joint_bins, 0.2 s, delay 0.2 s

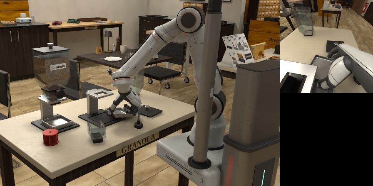R joints -36 12 127 -69 58 157, 542 157 881, 48 18 -86, 8 -98 -17, 74, tips 21 2 177, 22 131 178, 9 62 106, -14 57 94, -30 55 85. Torso joints 473. Camera -812 937 1506, 79 -53 -31, -55 -84 3

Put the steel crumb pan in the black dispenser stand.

128 128 128 128 128 128 103 129 152 127 129 108 127 128 127 125 128 128 125 129 128 125 128
